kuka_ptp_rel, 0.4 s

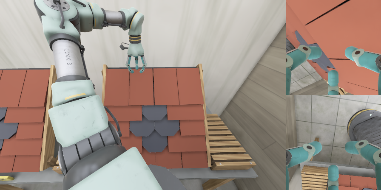R joints 15 124 -10 110 -90 104 34, 299 -496 1283, 0 0 -100, -56 83 0, 41, tips 0 -29 147, 25 14 147, -25 14 147. L joints -3 127 -5 88 -85 100 21, 365 563 1294, 3 2 -100, 55 83 3, 41, tips 0 28 146, 25 -15 146, -25 -15 147. Torso joints 499. Base. Head 56 38. Camera 72 71 1548, 45 65 -62, 82 -57 0

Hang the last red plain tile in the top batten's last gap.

R: PTP_REL {A1 -0.28, A2 -0.02, A3 0.20, A4 -0.10, A5 0.01, A6 -0.03, A7 0.04}
R: GRIP(40.9)
L: PTP_REL {A1 10.82, A2 0.40, A3 -5.11, A4 13.16, A5 -0.47, A6 -0.34, A7 7.75}
L: GRIP(41.4)
